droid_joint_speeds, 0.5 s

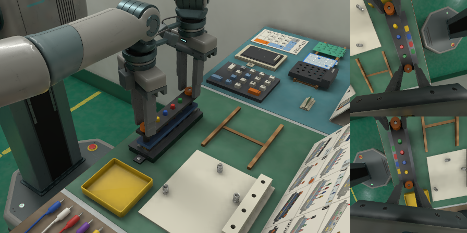R joints 100 30 -94 118 -83 86 -160, 504 -94 94, 0 0 -100, 92 -38 0, 38. L joints 135 11 -143 117 -54 42 147, 511 90 94, 0 0 -100, -98 18 0, 38. Torso joints 596. Base. Camera 904 -568 622, -43 65 -63, 83 56 0

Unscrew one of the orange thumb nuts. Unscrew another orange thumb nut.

[0.00, 0.00, 0.00, 0.00, 0.00, 0.00, 0.00, 0.70, -0.32, 0.31, 0.47, 0.00, -0.45, 0.46, -0.88, 0.70, 0.002, 0.000, 0.000, 0.000]
